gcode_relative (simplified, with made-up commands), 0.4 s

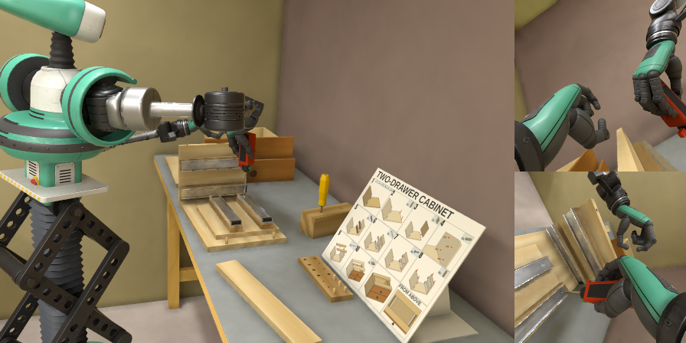R 533 -195 214, 38 -3 -93, 14 99 3, 35, tips 2 16 123, 20 63 124, 4 67 124, -12 72 121, -29 67 110. L 583 -68 271, 69 -61 -39, -29 26 -92, 10, tips 17 -29 106, 18 -65 108, 7 -44 74, -10 -40 66, -21 -39 60. Base. Camera -603 -1289 646, 71 64 -30, 68 -73 5

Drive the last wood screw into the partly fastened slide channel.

T1 G91 G1 X0.6 Y1.7 Z0.1 A0.2 B-0.4 C-6.8 S19.8
T2 G91 G1 X0.0 Y0.0 Z0.0 A0.0 B0.0 C0.0 S10.3
